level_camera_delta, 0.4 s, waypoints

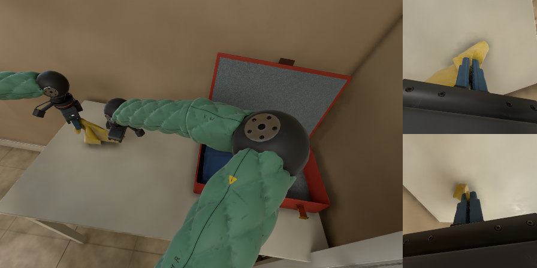R -270 644 492, -24 95 22, -11 20 -97, 3. L -451 631 522, -1 100 0, -65 -1 76, 5. Base. Camera 799, 9 76 64, 99 -12 0

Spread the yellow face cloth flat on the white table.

R522536449507500499501 L522537447500506499498 B500500500
